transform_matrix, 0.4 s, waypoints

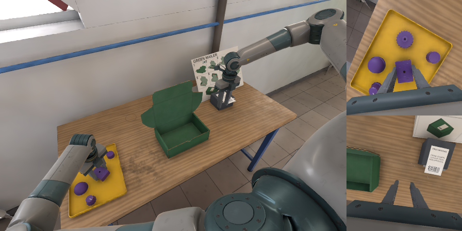R 592 -242 145, 0 0 -100, -1 -100 0, 40. L 604 488 19, 11 7 -99, 56 -83 0, 50. Base. Camera 91 336 762, 64 -33 -70, -48 -88 -3
right matrix: 1.000 -0.013 -0.001 0.592 -0.013 -1.000 -0.005 -0.242 0.000 0.005 -1.000 0.145; gripper: 0.040
left matrix: 0.823 0.559 0.106 0.604 0.554 -0.829 0.074 0.488 0.129 -0.002 -0.992 0.019; gripper: 0.050
base: 0.000 0.000 0.000

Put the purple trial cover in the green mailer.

right matrix: 1.000 -0.013 0.000 0.592 -0.013 -1.000 -0.005 -0.242 0.000 0.005 -1.000 0.145
left matrix: 0.837 0.536 0.106 0.606 0.532 -0.844 0.069 0.463 0.127 -0.002 -0.992 0.085; gripper: 0.040
